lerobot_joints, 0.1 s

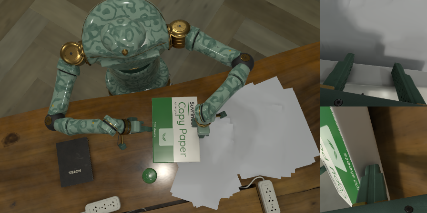R joints 94 33 -62 115 -116 75 -113, 548 19 72, 13 74 -66, -14 -64 -75, 0. L joints 125 51 -88 106 -127 115 -85, 597 253 73, 17 2 -98, 97 -19 17, 60. Torso joints 91. Camera 728 39 1286, -22 4 -97, 21 98 0
{"right_j1.pos": 93.7, "right_j2.pos": 32.7, "right_j3.pos": -61.5, "right_j4.pos": 114.8, "right_j5.pos": -116.4, "right_j6.pos": 74.8, "right_j7.pos": -113.3, "right_grip.pos": 0, "left_j1.pos": 125.1, "left_j2.pos": 51.2, "left_j3.pos": -87.7, "left_j4.pos": 105.9, "left_j5.pos": -127.1, "left_j6.pos": 115.3, "left_j7.pos": -84.6, "left_grip.pos": 55, "t1.pos": 91.0}

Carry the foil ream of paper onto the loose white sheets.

{"right_j1.pos": 95.0, "right_j2.pos": 24.0, "right_j3.pos": -63.7, "right_j4.pos": 109.8, "right_j5.pos": -122.4, "right_j6.pos": 72.0, "right_j7.pos": -107.4, "right_grip.pos": 1, "left_j1.pos": 126.2, "left_j2.pos": 53.9, "left_j3.pos": -88.9, "left_j4.pos": 101.6, "left_j5.pos": -126.2, "left_j6.pos": 114.0, "left_j7.pos": -92.9, "left_grip.pos": 55, "t1.pos": 91.8}
